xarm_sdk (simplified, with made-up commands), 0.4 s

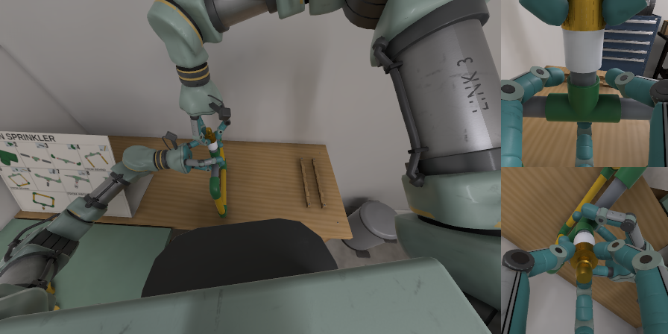R 454 61 291, 0 0 -100, -10 99 0, 22, tips 0 -19 146, 16 9 146, -17 10 146. L 452 49 208, 0 -100 -2, -86 -1 52, 50, tips 0 33 146, 28 -16 147, -29 -17 147. Base. Head -7 53. Camera 100 -7 603, 60 -7 -80, -12 -99 0
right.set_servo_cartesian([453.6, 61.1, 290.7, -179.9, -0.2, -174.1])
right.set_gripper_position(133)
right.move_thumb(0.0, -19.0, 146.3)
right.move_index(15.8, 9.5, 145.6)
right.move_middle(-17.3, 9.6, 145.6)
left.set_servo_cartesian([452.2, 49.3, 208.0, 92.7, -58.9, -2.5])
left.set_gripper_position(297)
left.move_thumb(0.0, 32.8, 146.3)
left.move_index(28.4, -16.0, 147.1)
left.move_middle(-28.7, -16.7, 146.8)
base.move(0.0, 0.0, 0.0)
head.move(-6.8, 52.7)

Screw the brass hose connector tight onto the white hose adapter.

right.set_servo_cartesian([452.1, 48.7, 290.2, -179.8, -0.2, -174.1])
right.set_gripper_position(43)
right.move_thumb(0.0, 4.1, 134.1)
right.move_index(-9.8, -6.3, 127.7)
right.move_middle(8.8, -7.1, 127.6)
left.set_servo_cartesian([452.4, 51.9, 206.9, 90.0, -60.0, -0.6])
left.set_gripper_position(298)
left.move_thumb(0.0, 32.0, 145.9)
left.move_index(28.6, -16.2, 147.1)
left.move_middle(-28.6, -16.6, 146.8)
head.move(-6.9, 52.7)
